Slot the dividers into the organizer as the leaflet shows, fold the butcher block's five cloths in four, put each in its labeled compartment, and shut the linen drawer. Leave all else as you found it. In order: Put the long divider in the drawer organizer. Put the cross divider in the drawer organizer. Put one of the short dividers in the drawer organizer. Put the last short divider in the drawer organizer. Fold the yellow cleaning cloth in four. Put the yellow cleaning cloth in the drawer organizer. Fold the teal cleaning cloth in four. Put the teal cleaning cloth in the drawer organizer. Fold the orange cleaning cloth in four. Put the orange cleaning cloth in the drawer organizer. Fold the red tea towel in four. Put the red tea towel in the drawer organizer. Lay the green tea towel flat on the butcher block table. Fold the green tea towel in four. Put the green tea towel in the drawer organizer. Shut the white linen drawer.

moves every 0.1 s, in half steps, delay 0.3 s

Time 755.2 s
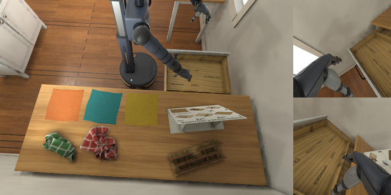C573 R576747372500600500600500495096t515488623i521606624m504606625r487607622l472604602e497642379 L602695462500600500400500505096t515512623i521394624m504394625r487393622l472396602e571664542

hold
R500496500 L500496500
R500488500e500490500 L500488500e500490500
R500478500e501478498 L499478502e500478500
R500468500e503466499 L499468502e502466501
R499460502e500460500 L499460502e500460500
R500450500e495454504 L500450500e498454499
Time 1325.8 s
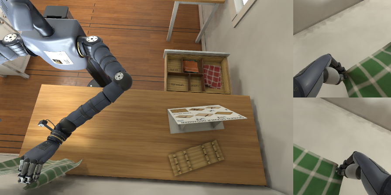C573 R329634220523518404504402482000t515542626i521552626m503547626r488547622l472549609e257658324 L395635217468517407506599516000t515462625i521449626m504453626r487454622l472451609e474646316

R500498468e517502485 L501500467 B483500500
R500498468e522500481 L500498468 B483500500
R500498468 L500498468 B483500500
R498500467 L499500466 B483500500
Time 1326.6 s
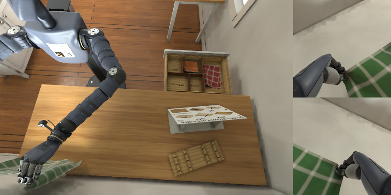C573 R328635220523518404504402482000t515542626i521552626m503547626r488547622l472549609e267660332 L395635216468517407506598516000t515462625i521449626m504453626r487454622l472451609e465650325

R498500467 L500500468 B484500500
R498502467 L500502468 B484500500
R498500470e526498486 L498498470 B484500500
R499498473 L499498473 B485500500
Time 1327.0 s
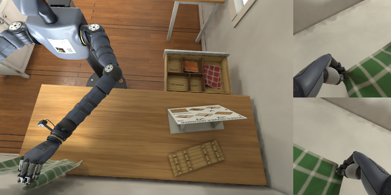C573 R329634220523518404504402482000t515542626i521552626m503547626r488547622l472549609e271660335 L395635217468517407506599516000t515462625i521449626m504453626r487454622l472451609e461650328

R501498474 L501498474 B486500500
R499498473498502499500 L501498474 B486500500
R499502473 L499502473 B487500500
R498500477 L500502476 B488500500
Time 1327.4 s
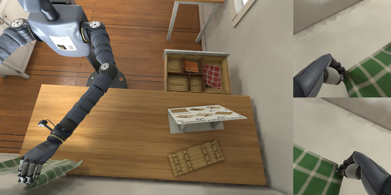C573 R328634220523518404504402483000t515542626i521552626m503547626r488547622l472549609e278661339 L395634217468517407506599516000t515462625i521449626m504453626r487454622l472451609e453653333

R499500480 L499500480 B489500500
R501500481 L501500481 B490500500
R500498483 L500498483 B491500500
R500500486 L500498486 B492500500
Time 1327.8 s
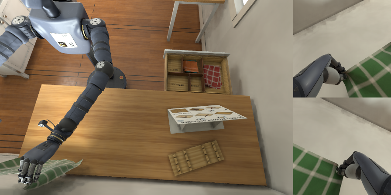C573 R328635220522517404504402483000t515542626i521552626m503547626r488547622l472549609e283662341 L395635217468517407506598516000t515462625i521449626m504453626r487454622l472451609e449654335

R499500487 L501500488 B494500500
R499500490 L499500490 B495500500
R499500490 L499500490 B496500500
L500500493 B497500500
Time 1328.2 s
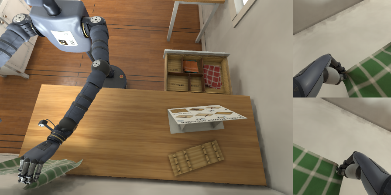C573 R328635220522517404503402483000t515542626i521552626m503547626r488547622l472549609e288662343 L395635217468517407506599516000t515462625i521449626m504453626r487454622l472451609e443655338

R499498497 L499500497 B498500500
hold
hold
hold
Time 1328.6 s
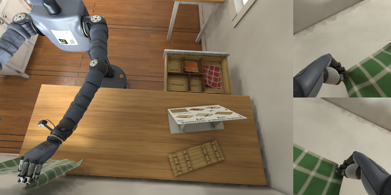C573 R328635220522517404503402483000t515542626i521552626m503547626r488547622l472549609e291662344 L395635217468517407506599516000t515462625i521449626m504453626r487454622l472451609e440655339

R500500500
hold
hold
hold
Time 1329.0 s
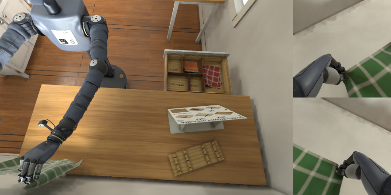C573 R328635220522517404504402483000t515542626i521552626m503547626r488547622l472549609e291662344 L395635217468517407506599516000t515462625i521449626m504453626r487454622l472451609e440655339

hold
hold
hold
hold
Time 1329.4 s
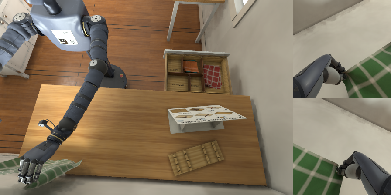C573 R328635220522517404503402483000t515542626i521552626m503547626r488547622l472549609e291662344 L395635217468517407506599516000t515462625i521449626m504453626r487454622l472451609e440655339

hold
R501500503502500501500 L501500503503502499500
R499502504504500501500 L499500504504502498500
R499502504506500502500 L501500506507502497500
R501504506506500502500 L502502508509504497500
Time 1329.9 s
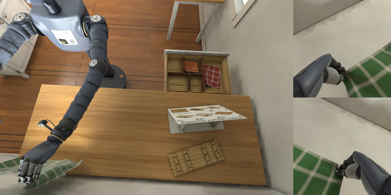C573 R328635220522518404504402483000t515542626i521552626m503547626r488547622l472549609e291662344 L395635217468517407506598516000t515462625i521449626m504453626r487454622l472451609e440655339

R502504508508500503500 L501502510511506495500
R503506509511500502500 L502502511512506493500
R501504510512500503500 L502504511514506493500
R501506510514500504500 L503504514517508492500
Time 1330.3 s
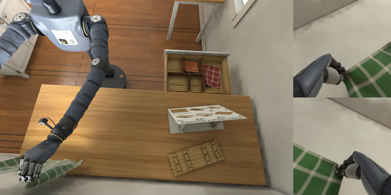C573 R328636221522522405504402479000t515542626i521552626m503547626r488547622l472549609e289662345 L395636218466523409508597522000t515462625i521449626m504453626r487454622l472451609e443654340

R502508511515500503500 L503504514520508492500
R502508511515498503500 L501504513520508492500
R502508511514498504500 L501504513517508492500e512480508
R499508509514500504500 L499504512514508493500e504462512
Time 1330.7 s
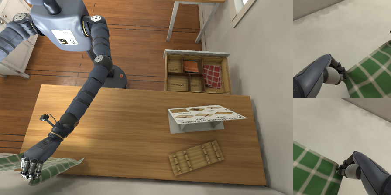C573 R329638223521531407507405469000t515542626i521552626m503548626r488547622l472549609e285658347 L395637221463535414515594532000t515462625i521449626m504453626r487454622l472451609e448651341

R499510512517500504500 L500504514514506493500
R500510514519500503500 L499506519516506494500
R501512520521500505500 L504510527516506494500
R505516525520500506500 L505512532516506494500
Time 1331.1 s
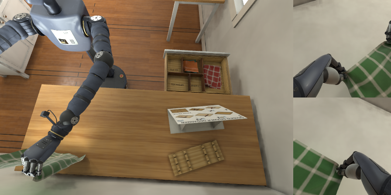C573 R329640225521543412510410458000t515542626i521552626m503548626r488547622l472549609e282648350 L395639223461549422523587543000t515462625i521449626m504453626r487454622l472451609e450642344

R504520534520500506500 L506518538513502495500
R502524540518500505500 L504524544511502495500
R501526544515502503500 L503528550511502495500
R504528548512500503500 L499526555511502495500
